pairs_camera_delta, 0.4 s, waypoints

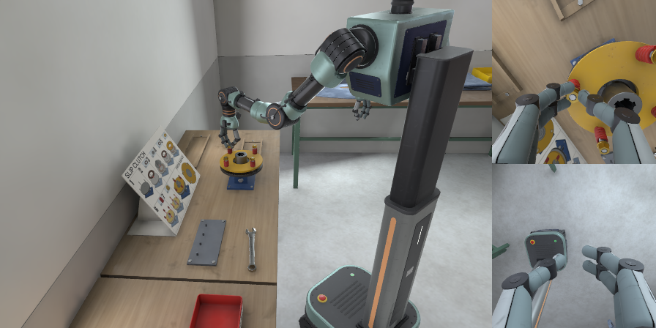R 567 -236 1675, 4 87 50, 79 -33 51, 22, tips 0 -20 145, 12 19 146, -12 19 147. L -74 -90 1556, 0 85 53, 81 31 -50, 5, tips 0 13 144, 12 -7 146, -12 -11 146. Base. Camera 1699, -4 -86 -50

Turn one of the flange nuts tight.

R: position x=+0 y=+0 z=+0 rotation rx=+0.1 ry=+0.0 rz=+0.0 grip=-1 thumb thumb_x=+0 thumb_y=+0 thumb_z=+0 index index_x=+0 index_y=-1 index_z=-1 middle middle_x=+0 middle_y=+0 middle_z=+0 | L: position x=-1 y=+3 z=-3 rotation rx=+2.3 ry=+47.0 rz=+26.5 grip=-5 thumb thumb_x=+0 thumb_y=-14 thumb_z=-6 index index_x=+0 index_y=+12 index_z=-6 middle middle_x=+0 middle_y=+12 middle_z=-5 | base forward=+0 left=+0 turn_left=+0.0
